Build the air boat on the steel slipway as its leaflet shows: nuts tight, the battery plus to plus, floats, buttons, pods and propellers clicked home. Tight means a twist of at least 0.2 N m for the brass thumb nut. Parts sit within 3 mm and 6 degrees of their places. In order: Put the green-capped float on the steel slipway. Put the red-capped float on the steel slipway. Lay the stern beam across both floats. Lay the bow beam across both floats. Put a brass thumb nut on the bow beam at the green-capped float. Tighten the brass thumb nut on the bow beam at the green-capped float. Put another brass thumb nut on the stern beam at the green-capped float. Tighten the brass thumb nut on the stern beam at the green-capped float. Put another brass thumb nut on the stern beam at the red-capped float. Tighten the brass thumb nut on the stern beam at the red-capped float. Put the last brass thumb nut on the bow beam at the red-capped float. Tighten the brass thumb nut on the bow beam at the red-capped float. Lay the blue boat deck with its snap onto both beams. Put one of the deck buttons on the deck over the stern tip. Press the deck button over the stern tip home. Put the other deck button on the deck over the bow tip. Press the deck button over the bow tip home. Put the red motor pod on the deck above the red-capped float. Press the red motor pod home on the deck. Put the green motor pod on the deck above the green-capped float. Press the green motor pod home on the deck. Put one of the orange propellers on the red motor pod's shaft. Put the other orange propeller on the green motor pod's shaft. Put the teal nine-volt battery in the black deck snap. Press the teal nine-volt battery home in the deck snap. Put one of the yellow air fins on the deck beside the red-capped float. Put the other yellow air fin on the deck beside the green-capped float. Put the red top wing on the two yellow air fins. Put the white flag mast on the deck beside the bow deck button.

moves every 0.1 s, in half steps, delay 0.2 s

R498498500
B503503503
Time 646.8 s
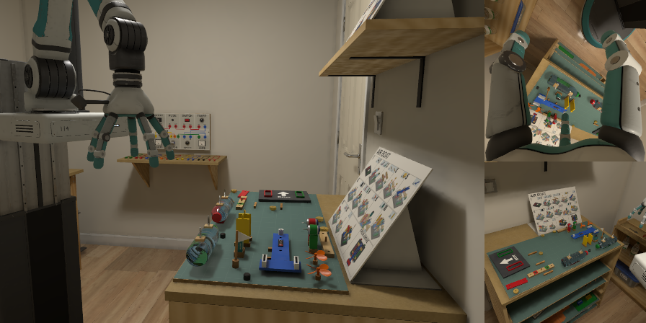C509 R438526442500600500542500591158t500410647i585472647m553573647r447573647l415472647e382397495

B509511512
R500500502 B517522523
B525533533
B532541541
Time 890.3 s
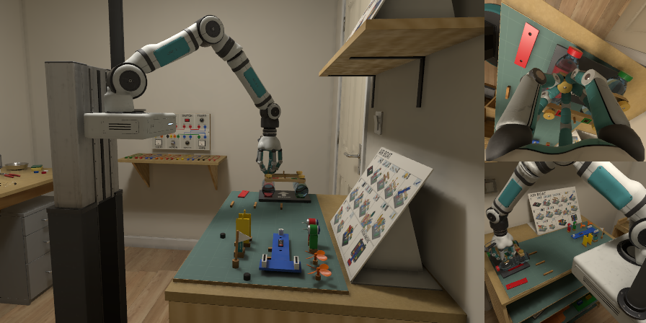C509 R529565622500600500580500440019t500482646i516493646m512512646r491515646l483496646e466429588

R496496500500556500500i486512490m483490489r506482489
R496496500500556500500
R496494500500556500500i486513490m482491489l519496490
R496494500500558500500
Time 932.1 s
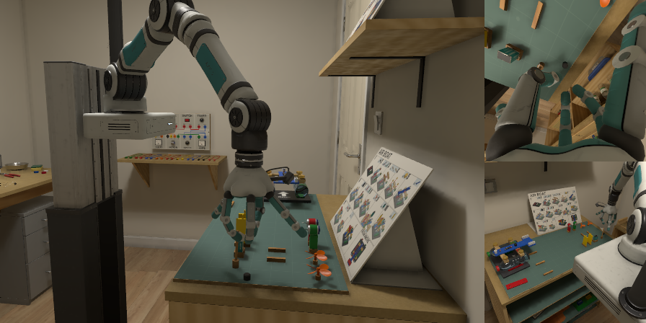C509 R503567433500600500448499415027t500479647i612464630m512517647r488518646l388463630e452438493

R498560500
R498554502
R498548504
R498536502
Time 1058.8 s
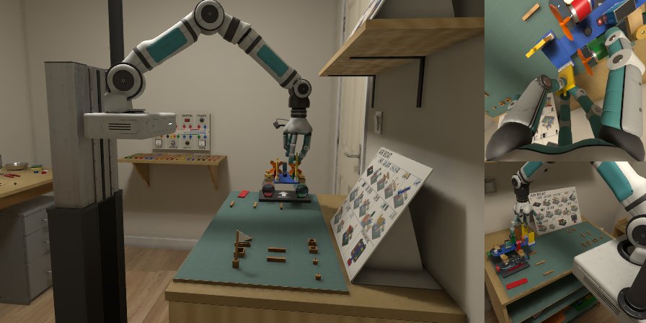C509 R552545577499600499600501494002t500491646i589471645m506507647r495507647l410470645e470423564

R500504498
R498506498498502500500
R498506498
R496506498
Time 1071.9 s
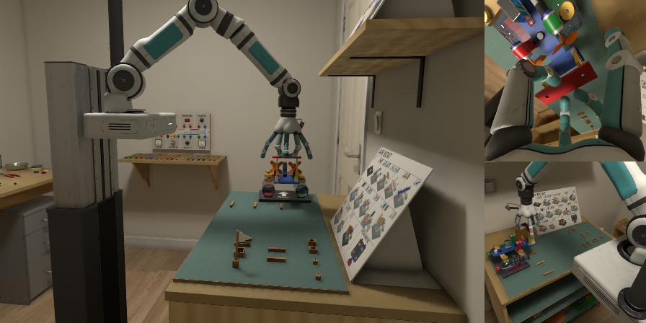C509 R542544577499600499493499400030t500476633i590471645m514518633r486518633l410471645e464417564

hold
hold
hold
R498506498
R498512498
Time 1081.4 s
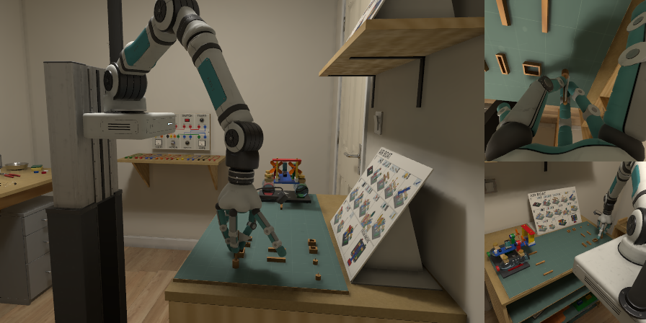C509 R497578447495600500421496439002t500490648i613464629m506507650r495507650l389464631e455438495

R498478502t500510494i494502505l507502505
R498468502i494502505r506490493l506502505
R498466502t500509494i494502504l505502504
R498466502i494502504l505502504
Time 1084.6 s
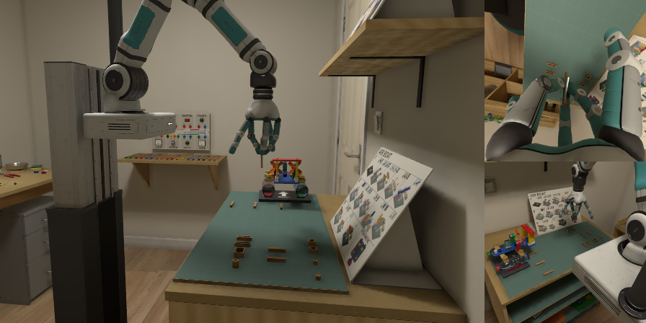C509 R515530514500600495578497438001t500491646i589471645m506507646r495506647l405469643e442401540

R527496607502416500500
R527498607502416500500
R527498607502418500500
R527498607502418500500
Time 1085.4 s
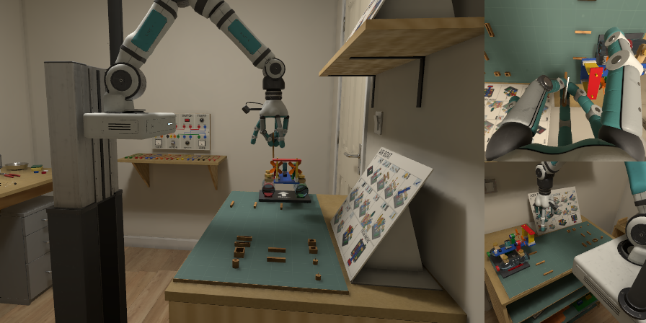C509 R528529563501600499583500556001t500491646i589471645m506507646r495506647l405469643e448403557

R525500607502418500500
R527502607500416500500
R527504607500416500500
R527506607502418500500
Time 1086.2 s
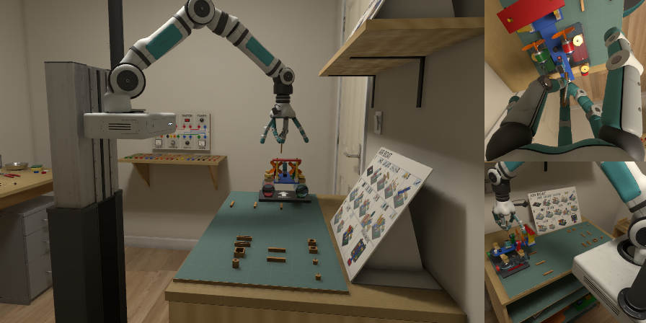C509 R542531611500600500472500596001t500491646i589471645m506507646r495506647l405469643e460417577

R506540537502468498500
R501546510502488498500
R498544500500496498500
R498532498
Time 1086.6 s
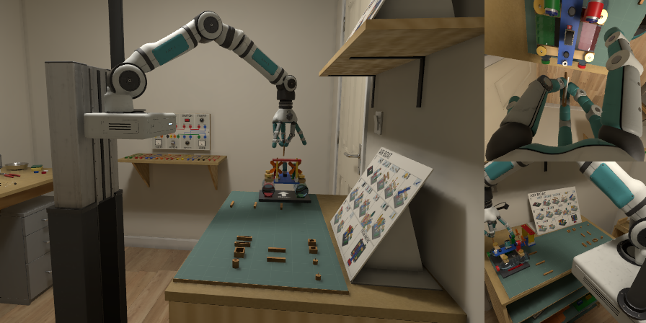C509 R546538627500600499436500577001t500491646i589471645m506507646r495506647l405469643e465427586

R498514498
hold
hold
hold
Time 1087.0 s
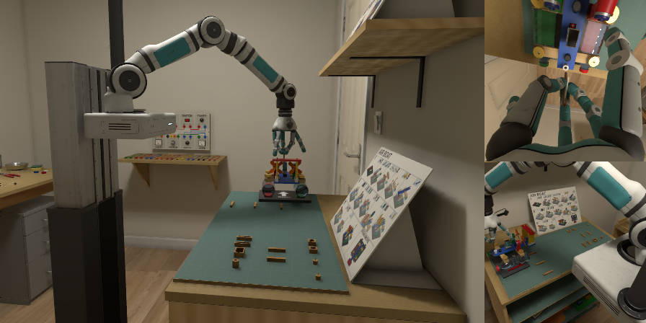C509 R546545627500600499434501575001t500491646i589471645m506507646r495506647l405469643e467431587

R496498498
hold
R496504498500506498500
R496510498500510496500
R496514500498510496500
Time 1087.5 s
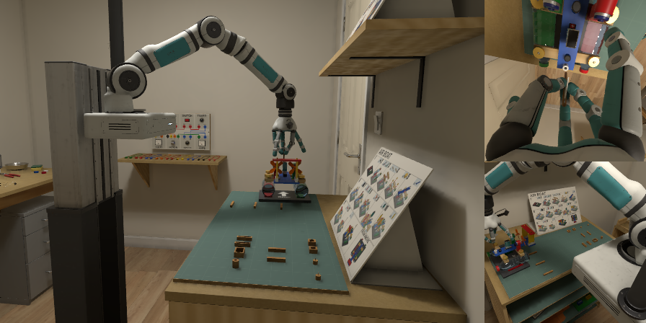C509 R546545627501600500435501576001t500491646i589471645m506507646r495506647l405469643e467430587

R496514498498510496500
R496510498
R498506498
R498506498
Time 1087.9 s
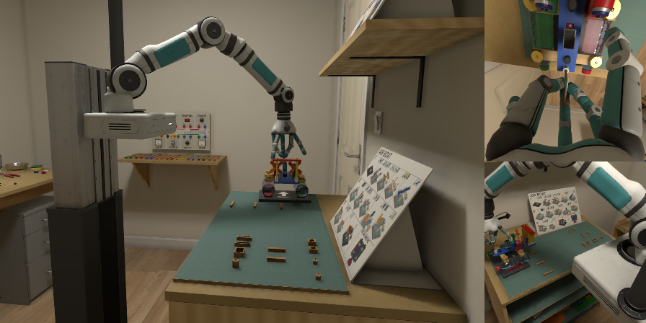C509 R546549627503600499441503580001t500491646i589471645m506507646r495506647l405469643e467431588

R498506498
R498504498
R498504498r507490493
hold
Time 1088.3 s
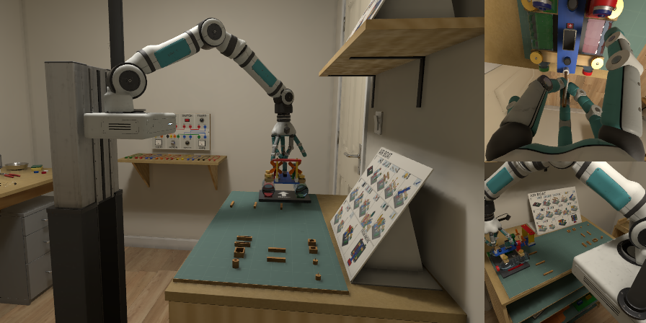C509 R546551627503600499441503580001t500491646i589471645m506507646r495506647l405469643e468432588

hold
hold
R496498498
hold
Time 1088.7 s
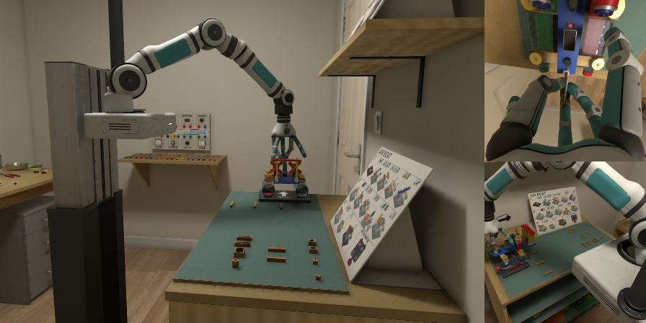C509 R546551627503600499441503580001t500491646i589471645m506507646r495507647l405469643e468432588

R498504500498496500500
R498508500498492500500
R496512498498492500500
R496510498498492500500
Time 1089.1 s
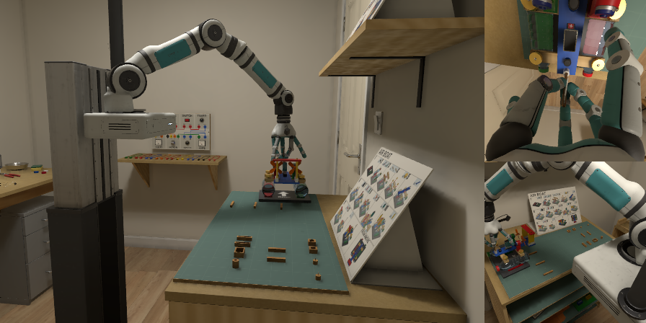C509 R546552627503600498439504579001t500491646i589471645m506507646r495507647l405469643e468433588

R498506502
R498500504
hold
hold
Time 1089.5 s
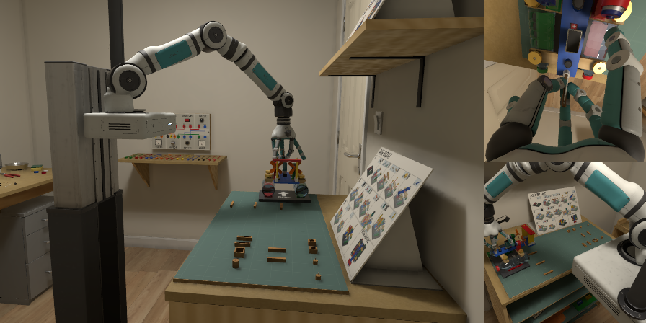C509 R546554627503600497436505576001t500491646i589471645m506506646r495506647l405469643e469434589

R496500498
R496500496r505490494
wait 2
Rt500507496m496494495r504492495
Rt500502499m499498499r501497499
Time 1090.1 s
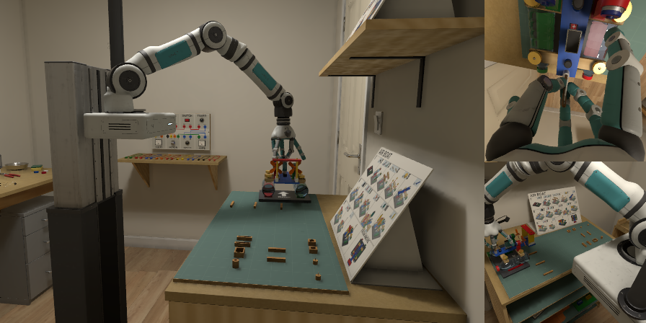C509 R546554627504600497436505576001t500491646i589471645m506506646r495506647l405469643e469434589

Rt500499500m500501500r500501500
Rm500501500
Rm501501500r499501500
Rt500499500m501501500
Rt500497500m502502500r498502500
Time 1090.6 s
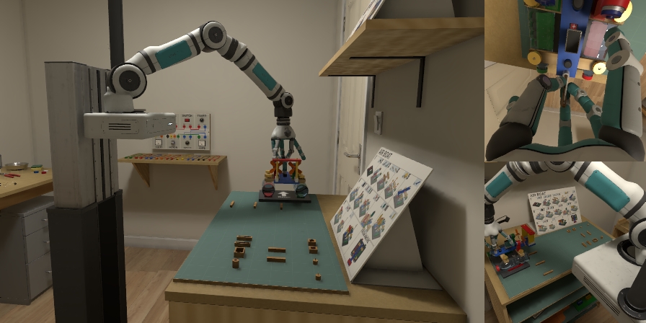C509 R546554627503600497436505576004t500489647i589471645m506508646r495507647l405469643e469434589

Rt500493499i508497496m504505500r495506499l494498496
Rt500494500i513496492m503505500r496506499l490497493
Rt500497500i514495491l487496490
Ri513496491r499502500l488496490
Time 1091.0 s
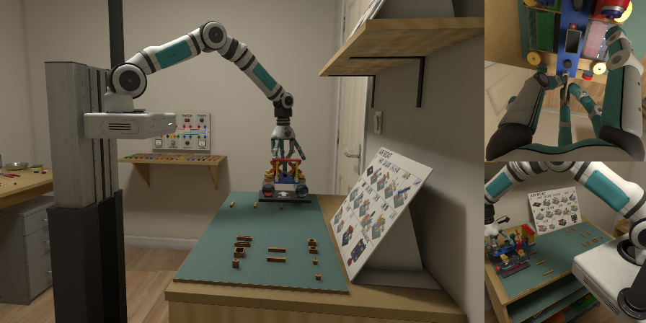C509 R546555627503600497436505576012t500485646i593470643m509510646r492510647l403468642e469434589

Ri511496492m500501500l491497493
Ri508497493l494498495
hold
Ri503499497
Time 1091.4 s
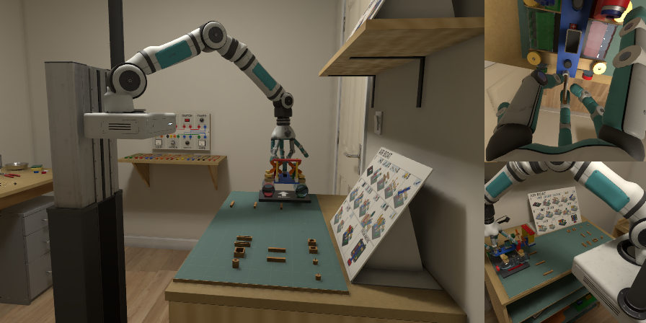C509 R546554627503600497436505576017t500483647i609465633m510513646r490513646l389464631e469434589

hold
hold
R496498496
R497498494
hold
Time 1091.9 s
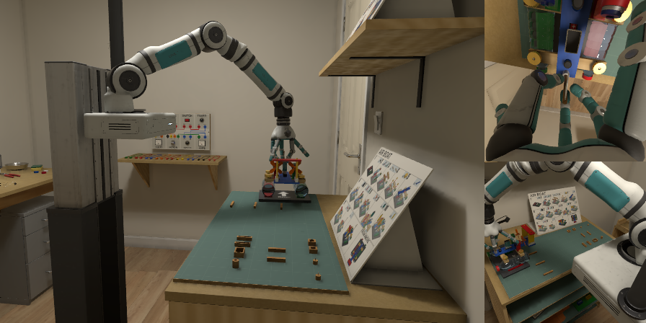C509 R546554627503600497436505576017t500483647i613463629m510513646r490513646l387463629e469434589

hold
hold
R498478498t500496500m502503500r498503500
R498460498t500493500m504506500r496506500
R496452498t500490500m506509500r494509500
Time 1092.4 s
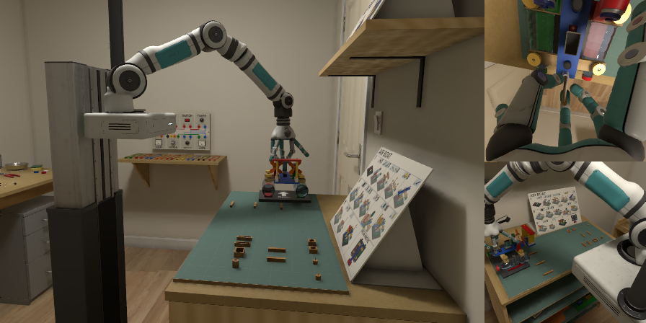C509 R546555627503600497436505576017t500483647i613463629m510513646r490513646l387463629e469434589

R496452498t500489500m507510500r493510500
R498446498t500489500m507510500r493510500
R498436496t500489500m507510500r493510500
R497412488t500489500m507510500r493510500
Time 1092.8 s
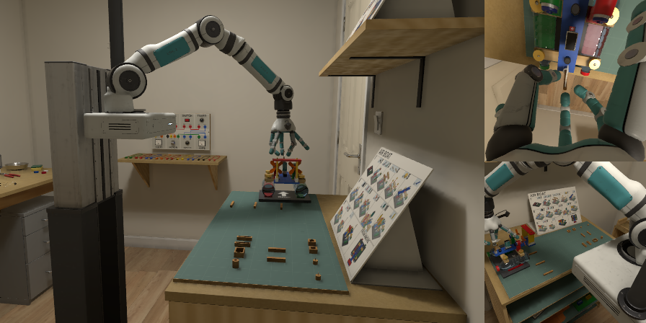C509 R546546627504600497436505577037t500473646i613463629m515521646r485521646l387463629e466429588

R495394471502500502500t500489500m507510500r493510500
R493408437504500504500t500492500
R492438411504500504500
R493468413502500504500
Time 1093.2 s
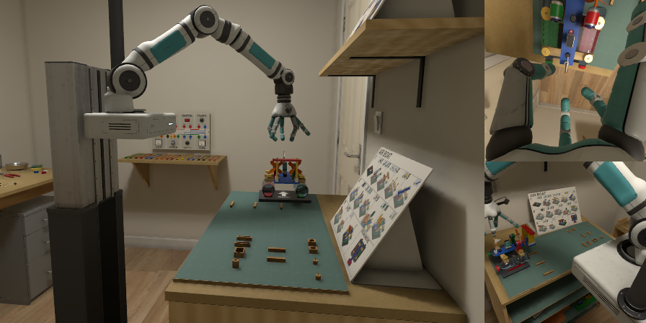C509 R546528624503600498436504577065t500459647i613463629m523533646r476533646l387463629e461420583

R495488433502500504500
R496498463
hold
hold
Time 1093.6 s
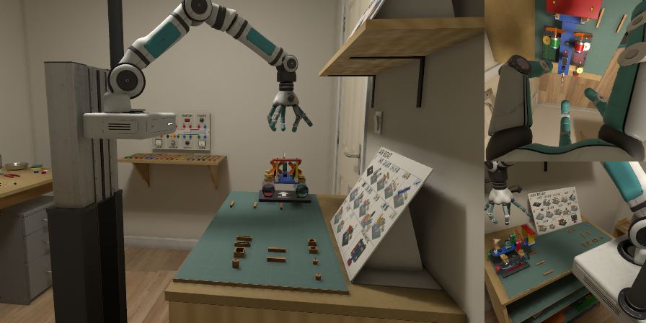C509 R544519607500600500436500577074t500455647i613463629m526537646r474536646l387463629e457413574

hold
hold
hold
hold
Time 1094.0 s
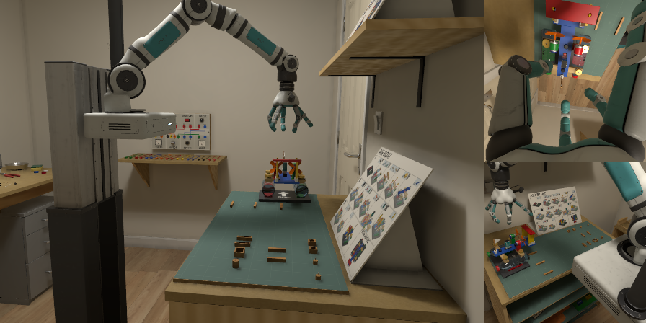C509 R544519606500600500436500577074t500455647i613463629m526537646r474537646l387463629e457413574

hold
hold
hold
hold
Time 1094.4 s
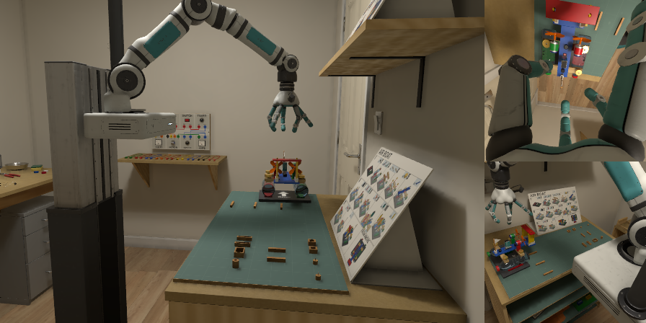C509 R544519606500600500436500577074t500455647i613463629m526537646r474537646l387463629e457413574

hold
hold
hold
hold
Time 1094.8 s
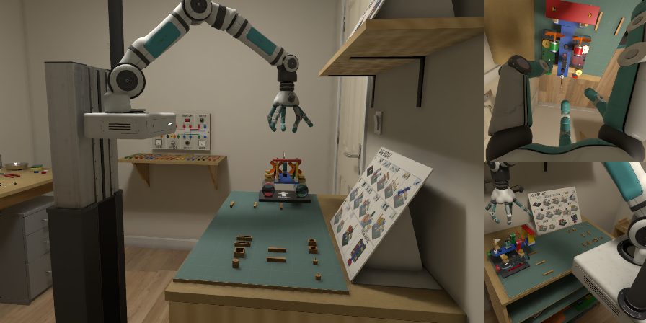C509 R544519606500600500436500577074t500455647i613463629m526537646r474537646l387463629e457413574

done
